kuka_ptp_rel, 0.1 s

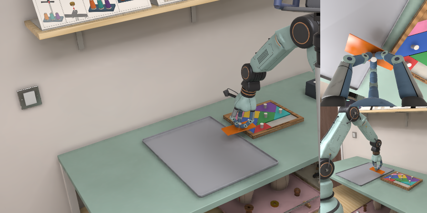R joints -1 24 104 12 32 86, 522 32 91, 21 11 -97, -6 -99 -12, 9, tips 0 -12 146, 11 6 145, -11 6 146. Torso joints 267. Base. Camera -688 1005 965, 80 -40 -45, -49 -87 -9

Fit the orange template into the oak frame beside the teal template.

PTP_REL {A1 2.92, A2 0.86, A3 -1.51, A4 1.44, A5 1.17, A6 -3.83}
GRIP(0.0)
